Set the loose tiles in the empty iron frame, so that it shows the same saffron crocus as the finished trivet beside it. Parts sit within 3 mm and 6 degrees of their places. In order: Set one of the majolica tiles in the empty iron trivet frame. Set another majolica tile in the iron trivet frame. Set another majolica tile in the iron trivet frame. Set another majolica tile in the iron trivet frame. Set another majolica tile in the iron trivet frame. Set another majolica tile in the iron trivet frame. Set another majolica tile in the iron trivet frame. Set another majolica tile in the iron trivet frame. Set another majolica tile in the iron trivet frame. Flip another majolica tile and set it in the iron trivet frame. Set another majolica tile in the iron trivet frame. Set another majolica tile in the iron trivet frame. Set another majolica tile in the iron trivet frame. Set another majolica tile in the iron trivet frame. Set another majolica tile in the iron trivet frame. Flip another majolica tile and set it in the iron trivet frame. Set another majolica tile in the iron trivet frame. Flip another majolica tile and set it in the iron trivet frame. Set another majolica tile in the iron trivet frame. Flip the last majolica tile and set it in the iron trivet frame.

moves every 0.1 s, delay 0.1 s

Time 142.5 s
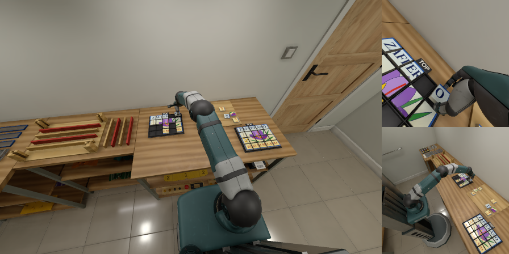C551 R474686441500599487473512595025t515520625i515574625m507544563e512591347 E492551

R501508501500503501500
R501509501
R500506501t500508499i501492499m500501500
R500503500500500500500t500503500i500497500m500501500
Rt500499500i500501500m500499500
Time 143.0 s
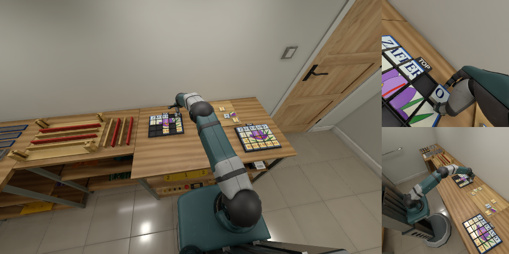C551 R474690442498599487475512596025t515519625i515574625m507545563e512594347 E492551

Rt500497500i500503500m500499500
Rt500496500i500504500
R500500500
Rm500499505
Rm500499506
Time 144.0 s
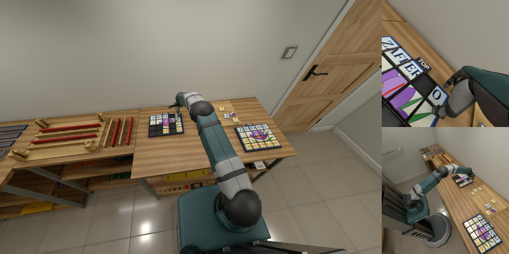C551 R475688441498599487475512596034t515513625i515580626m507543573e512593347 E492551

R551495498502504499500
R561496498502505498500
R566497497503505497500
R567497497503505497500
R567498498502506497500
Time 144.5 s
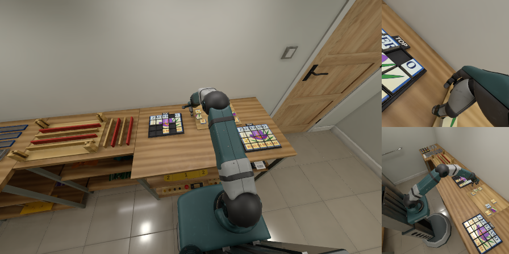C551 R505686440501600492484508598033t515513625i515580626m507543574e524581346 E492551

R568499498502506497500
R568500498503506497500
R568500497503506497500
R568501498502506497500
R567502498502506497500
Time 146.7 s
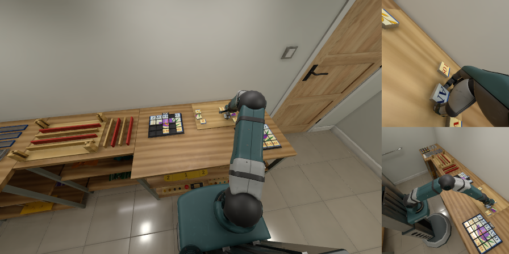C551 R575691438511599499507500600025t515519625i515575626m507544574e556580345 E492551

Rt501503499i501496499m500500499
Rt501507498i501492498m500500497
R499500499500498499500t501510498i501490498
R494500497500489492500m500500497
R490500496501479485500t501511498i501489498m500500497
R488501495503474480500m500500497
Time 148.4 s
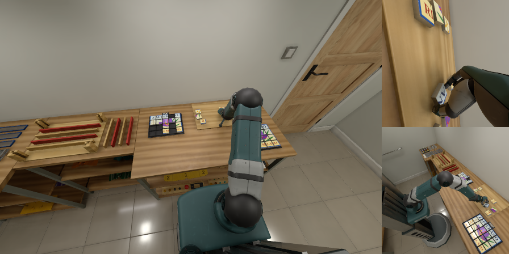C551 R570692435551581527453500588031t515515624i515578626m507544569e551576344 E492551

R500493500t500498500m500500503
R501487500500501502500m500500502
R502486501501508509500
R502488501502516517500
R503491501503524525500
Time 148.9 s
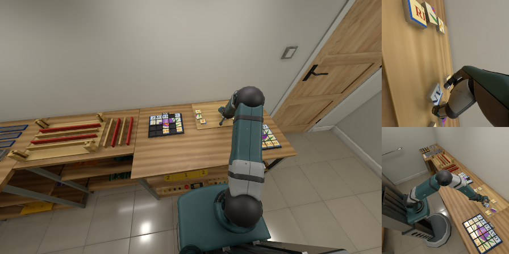C551 R571688435548584525457497590034t515513624i515580626m507544574e551574343 E492551

R504492501504529530500
R505495501505530531500
R505498501506531531500
R505500499506532532500
R505502498505532532500
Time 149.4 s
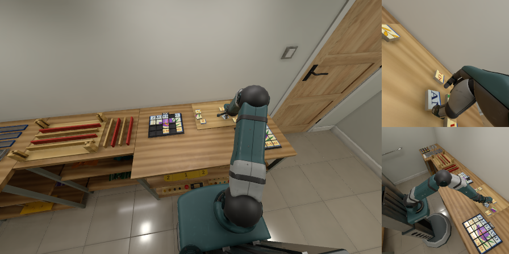C551 R571685436509598518513481597034t515513624i515580626m507544574e554572341 E492551

R505504498505531531500
R504506498506530530500
R503507498505524524500
R503507499504518517500
R502505499502510509500
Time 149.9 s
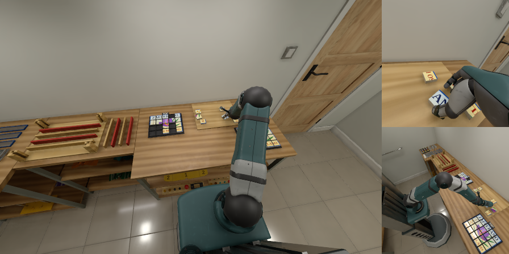C551 R571686435472591532566494575034t515513624i515580626m507544574e557573341 E492551

hold
R500500500500500500500
R500500500500500500500
hold
R500501500
R500505499502502501500
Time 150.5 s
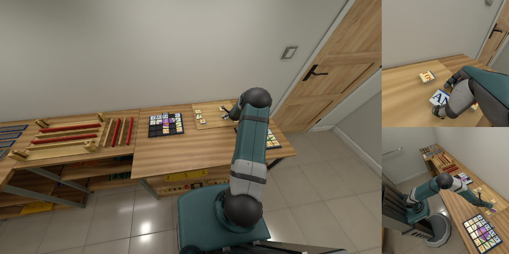C551 R572688435466586538575500567034t515513624i515580626m507544574e557574342 E492551

R500510498503503503500t500501500i500499500
R500510498502503502500t500505500i501495500m500500499
R500506499501501501500m500500501
Rt500512500i500488500
R500501500t500511500i500487500
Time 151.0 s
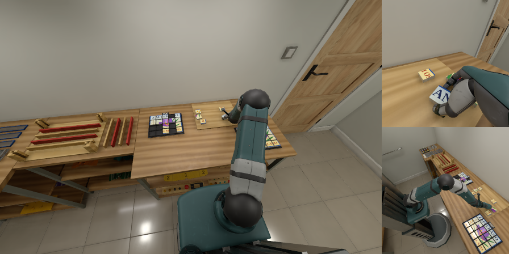C551 R572692435465584542577500564028t515517624i515576626m507544574e558577343 E492551

Rt501500500i500498500
Rt500504499i501495498m500500498
Rt501509498i502491497m500500497
R499500501499498499500t500510498i501490498m500500497
R499499502492490492500t500511498i501489498m500500497
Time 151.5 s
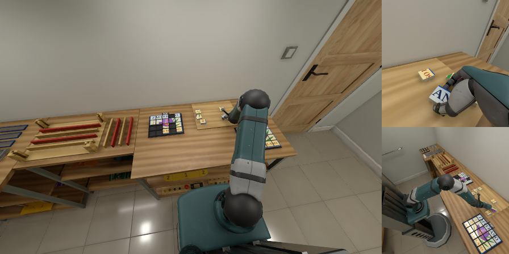C551 R572692435465584541577500564025t515519624i515574625m507544572e558577343 E492551

R499498504485480484500m500500497
R498498504484474480500m500500497
R497498504486471479500m500500497
R496499503488469478500
R496499502491469478500m500500497
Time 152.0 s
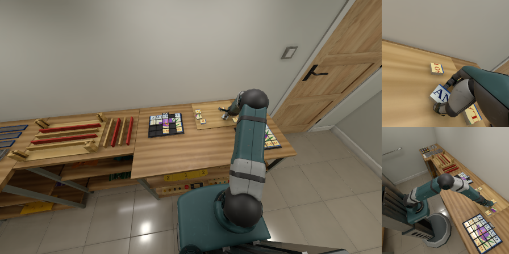C551 R571692435485598508544499590025t515519624i515574625m507544568e556577344 E492551

R496500501494469478500
R496499500497471480500m500500497
R497493500499482487500
R496486500
R481486501499498501500m500501498
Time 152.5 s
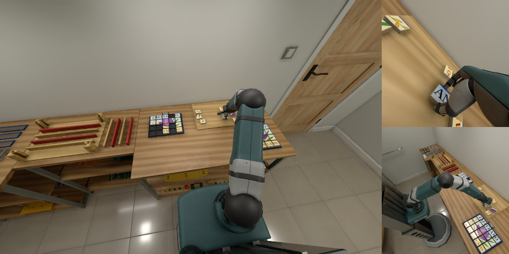C551 R571690435515599500500500600025t515519624i515574625m507544564e554577344 E492551

R462489502499497503500
R444492502498496504500
R434494502498495505500
R429494503498494505500
R428495503497494505500
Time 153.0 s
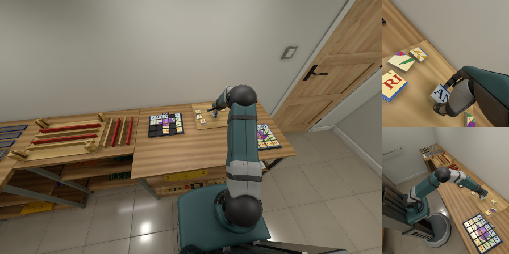C551 R545685436509600498493502600025t515519624i515574625m507545562e544573343 E492551

R428497502497495505500
R428498502497495504500
R427498503498494504500
R427500502497495504500
R427501502497495504500
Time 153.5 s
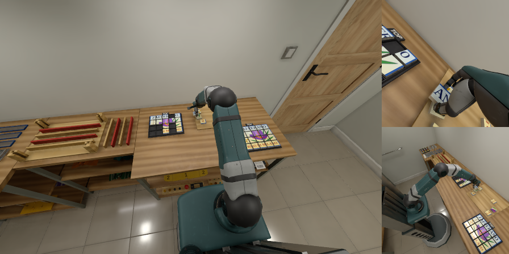C551 R507683438502600494482507598025t515519624i515574625m507545562e528575344 E492551

R428502502497495504500
R428503503497496503500
R431504502497496503500
R442505501497497503500
R458505501
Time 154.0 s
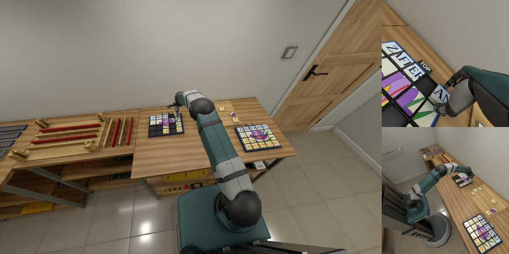C551 R470685439497599487474512596025t515519624i515574625m507545562e512588345 E492551

R477503500
R492501500500500501500
hold
R500499500
R500500500
R501504501
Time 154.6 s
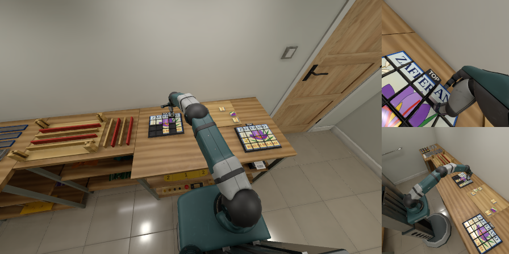C551 R462686439496599486473513596025t515519624i515574625m507545562e507595346 E492551

R501507501500502501500
R501508501
R501507500t500508499i501491499
R500504500t500503500i500497500
R500501500t500499500i500501500
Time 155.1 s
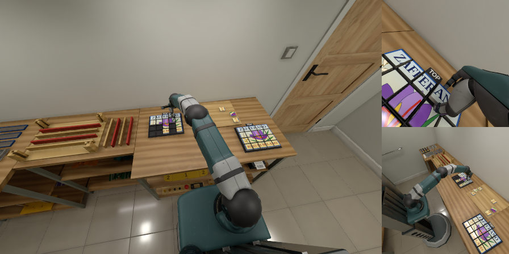C551 R462690440495599486475512596025t515519624i515574625m507545562e507597346 E492551

Rt500497500i500503500
Rt500497500i500503500
hold
R500500500i500502500m500499504
Rm500499506
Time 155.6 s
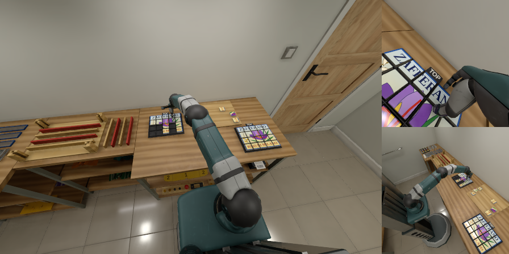C551 R462690440495599486475512596030t514516624i515577625m507545562e507598346 E492551

R500499500t501497500i500503500m500501507
R500496500m500500506
R503492500501499499500t500495500i500505500m500500505
R516490503504495497500t500494500i500506500m500499504
R531490506507491494500
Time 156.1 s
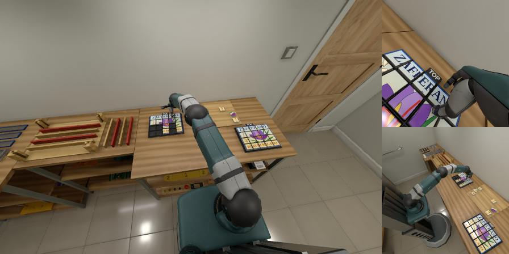C551 R462689440495599486475512596034t515513624i515580625m507544571e507596346 E492551

R546491508510487491500
R556493509513484488500
R560497510514484486500
R562500511514484484500
R561504511513485483500
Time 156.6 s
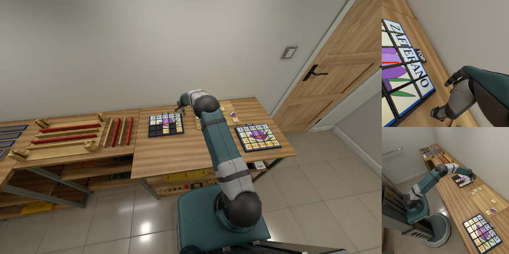C551 R487684445514599507453500588041t515508624i515586625m507543574e517584346 E492551

R558507510512486482500
R548509508510489485500
R535509506507493489500
R519506503503496494500
R507501501
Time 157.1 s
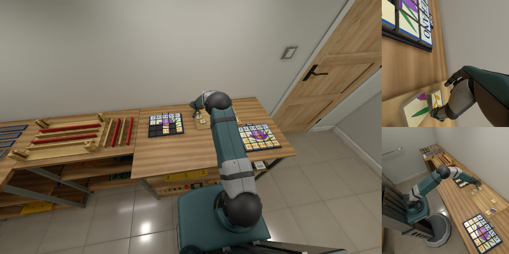C551 R514688450536588532435499576041t515508624i515586625m507543574e527583347 E492551

hold
hold
hold
hold
R500506500
R500511500t500501500
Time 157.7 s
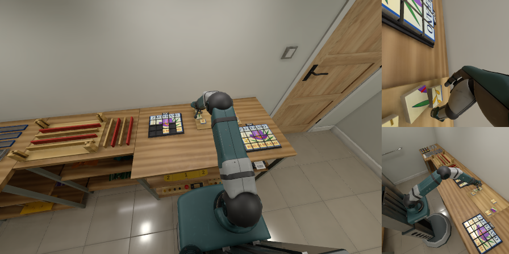C551 R516688450537587532434500575041t515508624i515586625m507543574e528583347 E492551

R500510500t500506500i500496500
R500506500501500500500
Rt500512500i500488500
Rt500510500i500488500
Rt500498500i500499500
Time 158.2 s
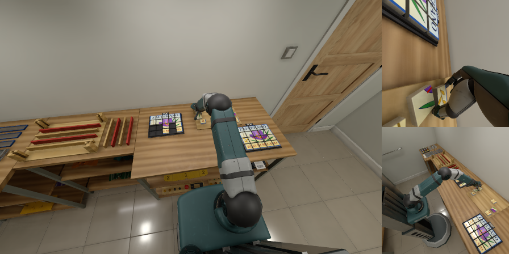C551 R516692450537587533434500575033t515514624i515581626m507543574e528586348 E492551

Rt501500500i501500500
Rt501505499i501496499m500500497
R500500501t501512498i501488498
R496500504503496497500m500500497
R492501507507491493500t500510499i501489499m500500497
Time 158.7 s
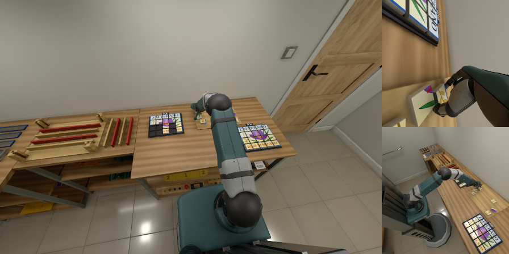C551 R516692450537587533434500575027t515517624i515576625m507544572e528586348 E492551

R490502507511487489500t500510499m500500497
R492502505514487488500t500508499i501492499
R495501502510492492500t500503499i500498499m500500501
R498500500504497497500t501499500i500502500m500500502
Rt501497500i500504500
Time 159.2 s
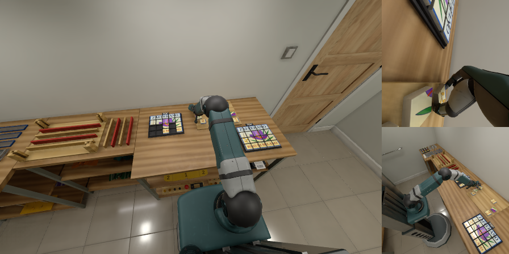C551 R513692454542573554421500562026t515518624i515574625m507543568e525588349 E492551

R500500500
hold
Rt500499500i500501500m500500502
Rm500500503
R500499500t499498500i500502500
R500493500m500500502
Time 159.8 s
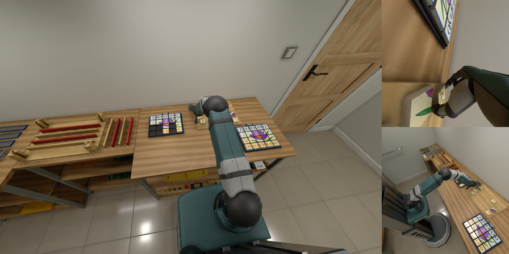C551 R513692454542572555421500561031t516515624i515578625m507543572e525588349 E492551

R500487500499501502500t500497500i500503500
R501485501497508510500t500498500
R502488502495516520500t500498500
R503490503493524529500i500501500
R504492503492529535500
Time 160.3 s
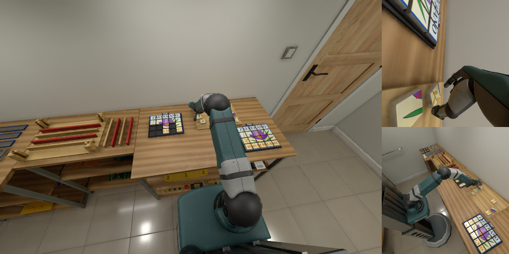C551 R513687454537580547429491570035t515512624i515581625m507543574e526585348 E492551

R504494503491531537500
R505497502491532537500
R505499502492532536500
R505502501493532536500
R506505500493533536500
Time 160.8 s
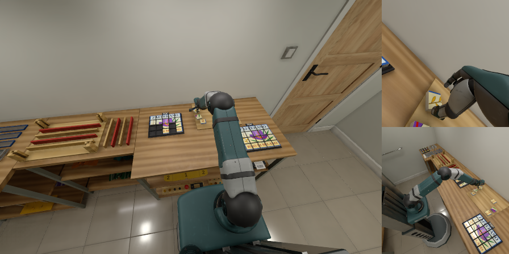C551 R513685455500597524484476596036t515511624i515582625m507543574e530584348 E492551

R505506499493532534500
R504507499495526528500
R503507500497520521500
R502505500498511511500
hold
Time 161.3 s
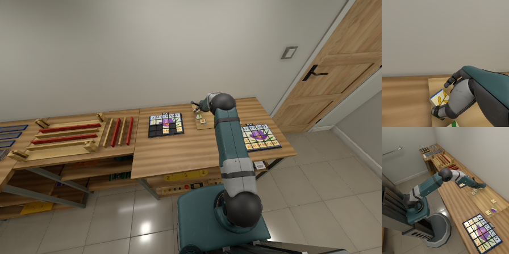C551 R514688455455585527548498588036t515511624i515582625m507543574e532586349 E492551

hold
R501499500500500500500
hold
R500501500
R500506499501501501500
R501510498502502503500t500501500i500499500
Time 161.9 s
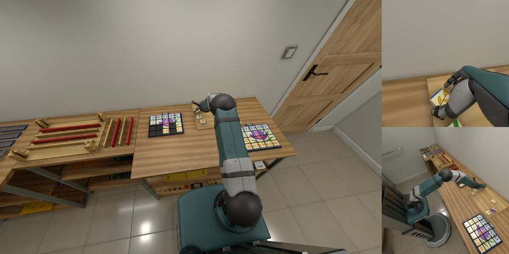C551 R514688455453584527551500586036t515511624i515582625m507543574e532586349 E492551

R501509498t500505500i500495500
R501506500
R500503500500500500500t500512500i500488500
Rt500511500i500488500
Rt500499500i500499500
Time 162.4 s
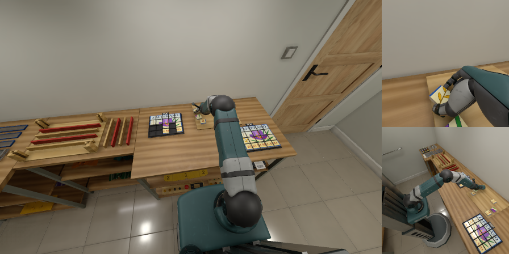C551 R514692454452582530553500585027t515518625i515576626m507543574e532589350 E492551

Rt500502499i501496499
Rt500507498i501492498m500500497
R500500500499498498500t501510498i501491498
R499498502495490489500m500500497
R497497504490480479500t501511499i501490499m500500497
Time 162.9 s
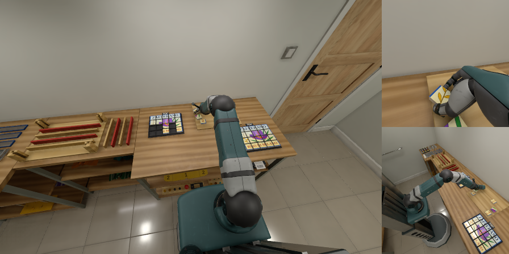C551 R514692454454584527551500586026t515518624i515574625m507543571e532588350 E492551

R496498504490473474500m500500497
R496498503492470474500m500500497
R495498502496468475500
R495498500499470478500i501489498m500500497
R497493500500481486500
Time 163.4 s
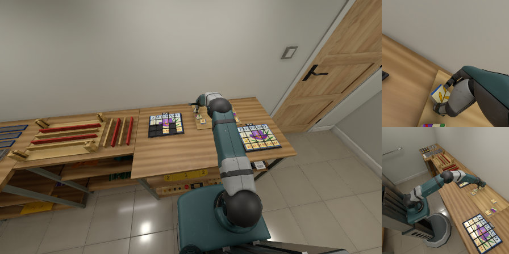C551 R513691455491600501501500600025t515519624i515574626m507544567e530593351 E492551

R497487499
R486487492501498500500m500501498
R471491483501498502500
R457493476501497503500
R449495471502496504500
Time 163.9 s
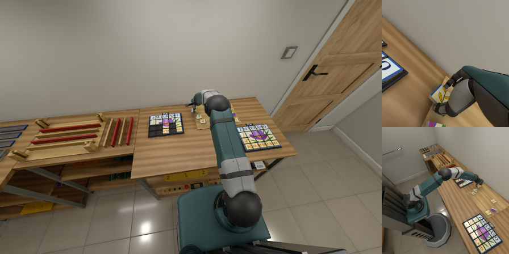C551 R505686450497600501487499599026t515518624i515574625m507544564e527587349 E492551

R445496469502496505500
R444497468502495505500
R443497468501495505500
R443498468501495505500
R443499469501494505500
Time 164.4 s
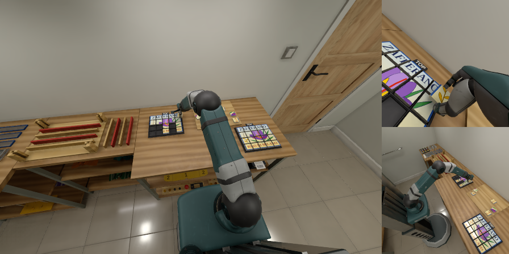C551 R476685434489599504479494598026t515518624i515574625m507545564e515578342 E492551

R444500469501494505500
R443501468500494505500
R443501468500494505500
R444502469500494505500
R447502470500495505500
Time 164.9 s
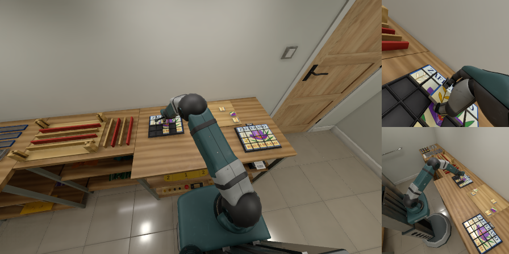C551 R446685418480598504469490595026t515518624i515574625m507545564e502576335 E492551

R456503475500496504500
R468504482500497503500
R482502490500498502500
R494500496
hold
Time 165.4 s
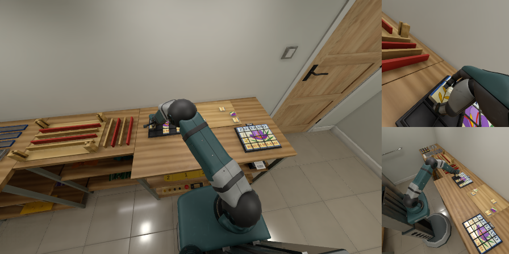C551 R429686408474597502464488592026t515518624i515574625m507545564e494578331 E492551

hold
R499504500500499500500
R499507501500499499500
R500508501500499499500
R500506501t500508499i501492499m500500499
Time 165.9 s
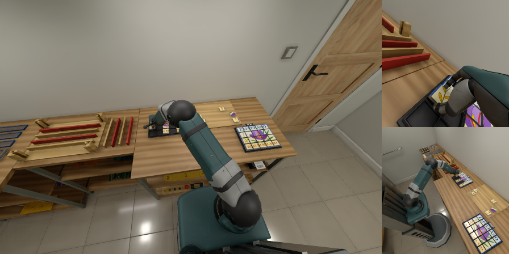C551 R428688408475597502463488592026t515518624i515574625m507545564e493579331 E492551

R500504500t500503500i500497500
Rt500499500i500501500m500500501
Rt500497500i500503500m500500501
Rt500497500i500504500
Rt500497500
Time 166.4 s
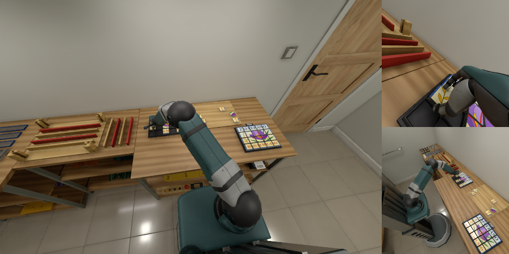C551 R428690408475597502463488592029t515516625i515576626m507545564e493581332 E492551

Rt500499500m500499504
Rm500500506
R500499500t500498500i500502500m500500506
R500496500m499500506
R503493500i500502500
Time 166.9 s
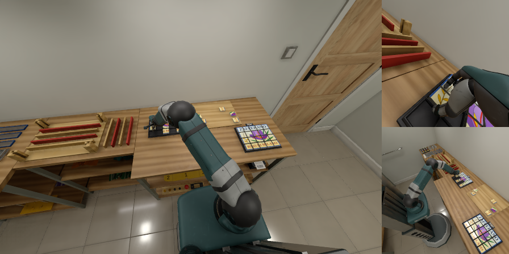C551 R428690408475597502463488592033t515514625i515579626m507544570e493581332 E492551

R517492503500502499500m500500503
R534493506500504499500i500501500
R550495508499507498500m500500501
R559496509498508498500
R563497510498509497500
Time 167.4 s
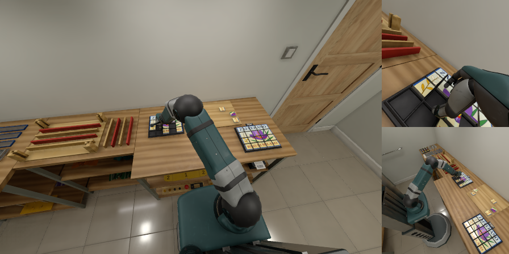C551 R444686411477597503469490595035t515513625i515581626m506544574e499575332 E492551

R564497510498509497500
R566498510498509497500
R566499511498510497500
R565500511498510498500
R565501511498510498500
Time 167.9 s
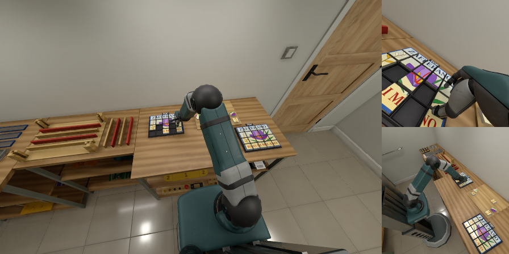C551 R475685415481598504484493598035t515513625i515581626m506544574e513567335 E492551

R566501511498510497500
R566502511497510497500
R566503510497510498500
R563504510498510498500
R552504508498508499500
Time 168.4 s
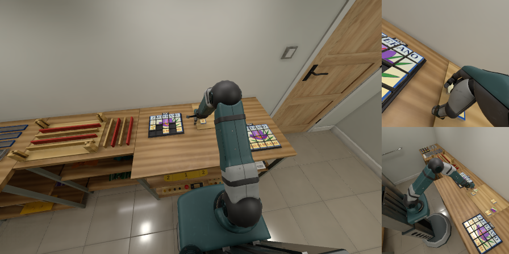C551 R512686421486599502504498600035t515513625i515581626m506544574e528565337 E492551

R538504506499506499500
R521502504
hold
hold
R501500500
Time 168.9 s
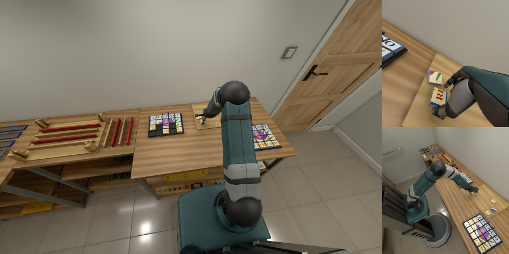C551 R525688423487599502512500599035t515513625i515581626m506544574e535566339 E492551

hold
hold
R500506500
R501511500500501501500t500501500i500499500
R501510500t501505500i501495500m500500499
R500506500t500505500i500495500m500500501
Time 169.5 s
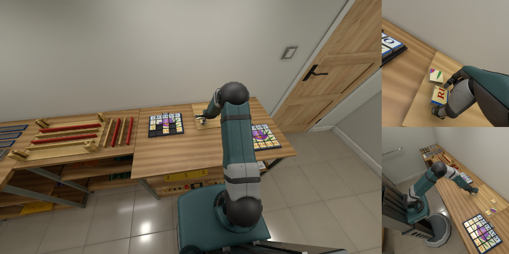C551 R526691423487599502513500599034t515513625i515581626m506544574e535568340 E492551

Rt500512500i500488500m500500501
Rt500511500i500488500m500500501
Rt500500499i500498500
Rt501504499i501495499m500500498
Rt501508498i501491498m500500497
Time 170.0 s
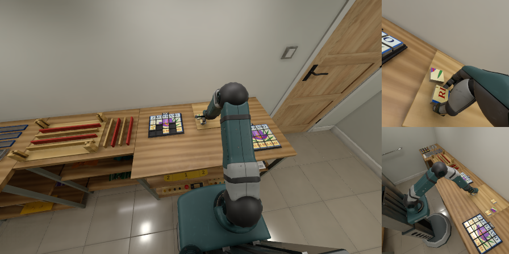C551 R526691423487599502513500599027t515517625i515575626m506544575e535569341 E492551

R501499500t501511498i501490497m500500497
R500493500t500513498i501488498m500500497
R503487498500499499500m500500497
R516487489500496495500m500500497
R532491480501493490500m500500497
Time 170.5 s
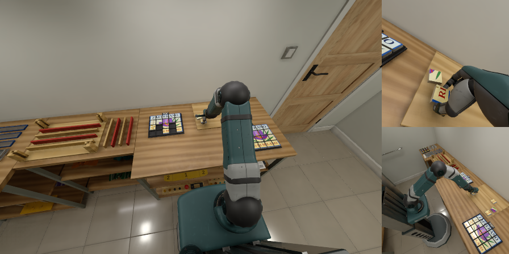C551 R527688422488599502511499599025t515519624i515574626m506544570e536567339 E492551

R545494472502490486500
R554497466501488483500m500500497
R557499463500488481500
R556501464500489482500m500500497
R547503470499491485500
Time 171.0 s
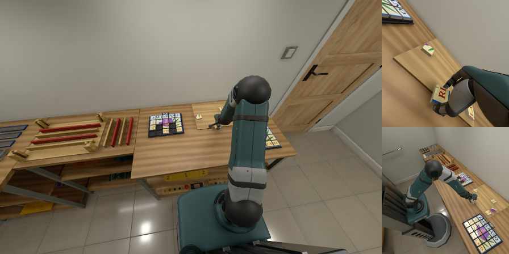C551 R553686406516599504491497600025t515519624i515574626m506544566e545558332 E492551

R536505478499494488500
R521509489499497493500m500501498
R508514496
R502514500
R501511500
